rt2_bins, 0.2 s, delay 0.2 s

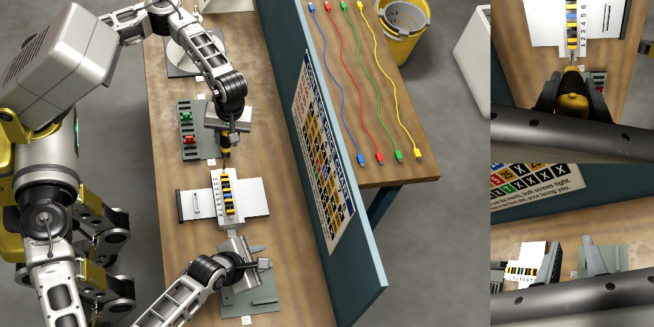R 484 -277 1019, 68 33 -65, 21 -94 -25, 30. L 453 45 1025, 0 0 -100, -96 27 0, 33. Base. Camera 269 -711 2166, 16 51 -85, 98 -18 8

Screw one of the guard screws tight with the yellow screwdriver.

0 128 128 128 128 128 128 185 128 129 128 128 128 215 255 128 128 128
